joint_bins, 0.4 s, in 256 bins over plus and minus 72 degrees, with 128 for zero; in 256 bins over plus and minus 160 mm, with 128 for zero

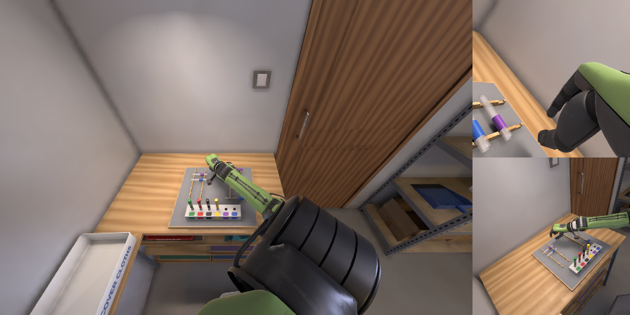R joints 9 31 77 -27 29, 601 -444 99, 43 -21 -88, 84 -26 47, 11, tips 15 28 124, 15 65 126, 6 44 74, -10 41 66. Torso joints 798. Base. Head -51 44. Camera 102 -64 757, 45 -56 -69, -78 -63 0

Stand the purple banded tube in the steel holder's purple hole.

139 122 118 106 161 29 128 128 128 128 128 128 128 128 128 128 128 128 128 128 128 128 128 128
